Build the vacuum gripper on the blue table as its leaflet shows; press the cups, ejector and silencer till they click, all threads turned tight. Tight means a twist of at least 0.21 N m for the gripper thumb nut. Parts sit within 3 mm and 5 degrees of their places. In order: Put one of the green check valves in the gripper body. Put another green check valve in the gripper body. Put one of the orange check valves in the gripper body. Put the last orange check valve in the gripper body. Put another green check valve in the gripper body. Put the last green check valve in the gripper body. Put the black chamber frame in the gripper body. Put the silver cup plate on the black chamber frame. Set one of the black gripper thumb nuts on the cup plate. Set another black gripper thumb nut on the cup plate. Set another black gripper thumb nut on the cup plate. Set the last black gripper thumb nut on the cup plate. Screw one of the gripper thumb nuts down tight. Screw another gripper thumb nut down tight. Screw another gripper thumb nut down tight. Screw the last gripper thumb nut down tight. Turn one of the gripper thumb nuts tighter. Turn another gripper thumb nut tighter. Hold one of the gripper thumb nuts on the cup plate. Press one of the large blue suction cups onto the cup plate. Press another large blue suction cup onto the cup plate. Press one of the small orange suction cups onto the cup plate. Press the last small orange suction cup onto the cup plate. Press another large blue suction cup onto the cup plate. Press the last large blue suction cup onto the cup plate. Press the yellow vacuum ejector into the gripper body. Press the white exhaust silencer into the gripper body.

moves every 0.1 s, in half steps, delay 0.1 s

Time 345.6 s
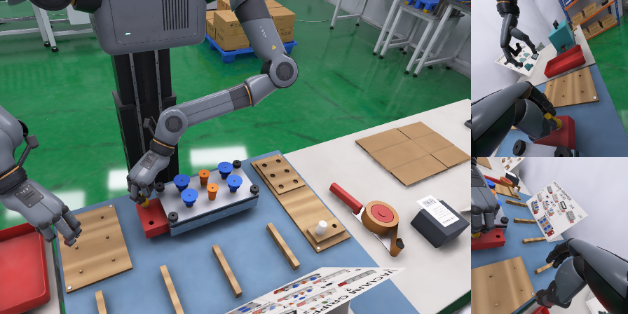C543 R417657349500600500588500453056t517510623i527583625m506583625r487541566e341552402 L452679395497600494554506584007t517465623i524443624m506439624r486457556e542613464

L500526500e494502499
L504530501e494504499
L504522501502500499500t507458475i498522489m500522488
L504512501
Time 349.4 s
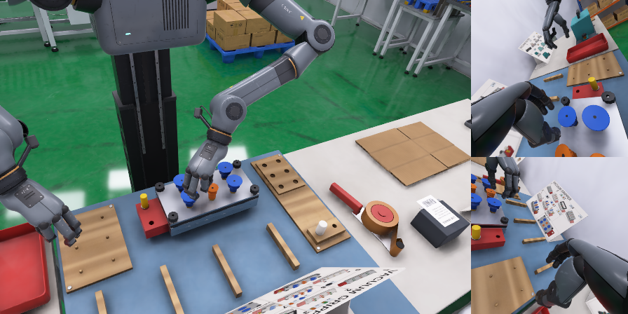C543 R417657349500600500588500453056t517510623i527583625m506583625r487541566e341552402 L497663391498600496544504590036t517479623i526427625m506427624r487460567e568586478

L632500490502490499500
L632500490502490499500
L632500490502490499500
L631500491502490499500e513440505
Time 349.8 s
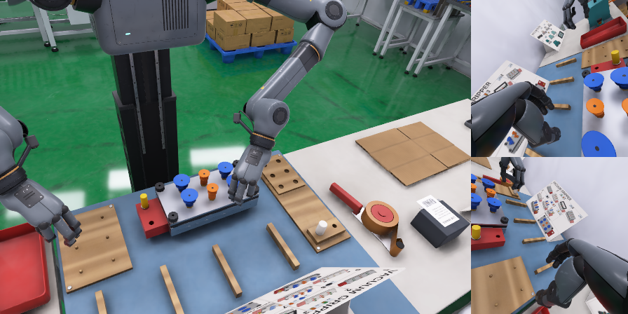C543 R417657349500600500588500453056t517510623i527583625m506583625r487541566e341552402 L526663389499600498538502593036t517479623i526427625m506427624r487460567e573574484

L629500491502490500500e510440494
L627502491502490500500e506442483
L611504491502490499500e502450472
L596508492502492499500
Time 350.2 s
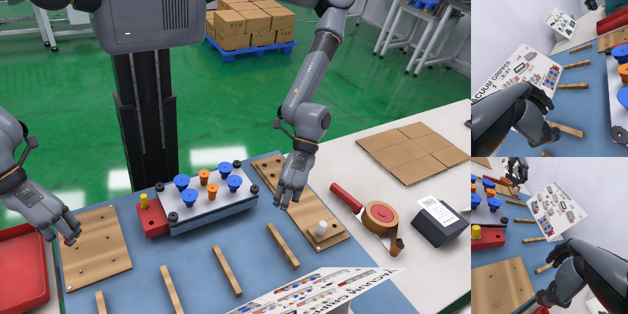C543 R417657349500600500588500453056t517510623i527583625m506583625r487541566e341552402 L554663387499600499531501595036t517479623i526427625m506427624r487460567e575561480

L583510495502494499500
L569512493500494498500
L553516494e497504479
L544522498502496500500
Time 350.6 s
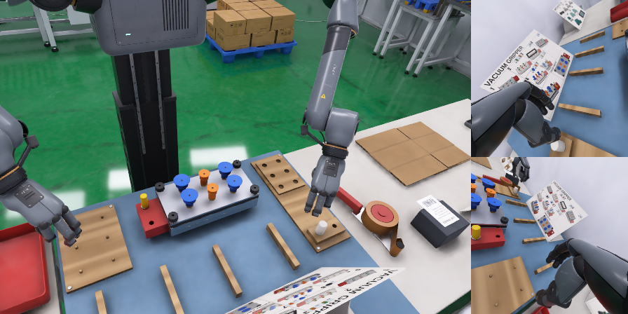C543 R417657349500600500588500453056t517510623i527583625m506583625r487541566e341552402 L570666386500600499526501597036t517479623i526427625m506427624r487460567e573555471

L543524502502496500500
L545522500
L540532497500498500500
L531550497
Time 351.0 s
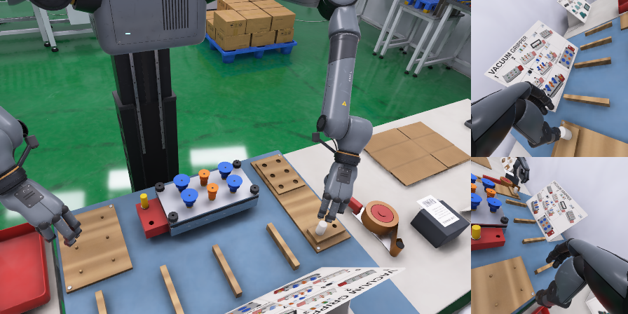C543 R417657349500600500588500453056t517510623i527583625m506583625r487541566e341552402 L580671385500600500524500597036t517479623i526427625m506427624r487460567e573566474

L519548498500498498500
L508528500500498498500
L502510499
L501504502
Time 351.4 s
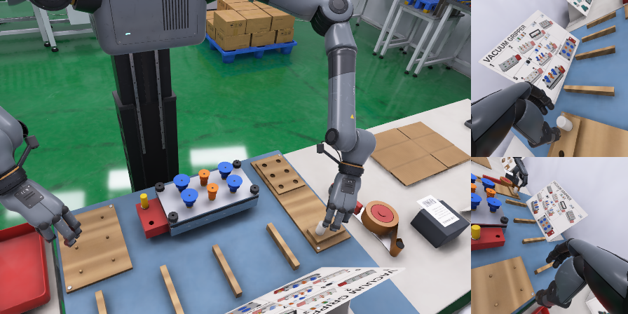C543 R417657349500600500588501453056t517510623i527583625m506583625r487541566e341552402 L583679385500600500523500597036t517479623i526427625m506427624r487460567e572573472

L500502502
hold
hold
hold
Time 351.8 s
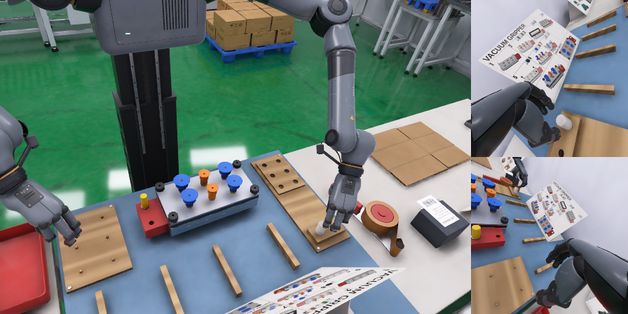C543 R417657349500600500588500453056t517510623i527583625m506583625r487541566e341552402 L583679385500600500523500597036t517479623i526427625m506427624r487460567e571573472

hold
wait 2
L494516501
L489534502
L487542503
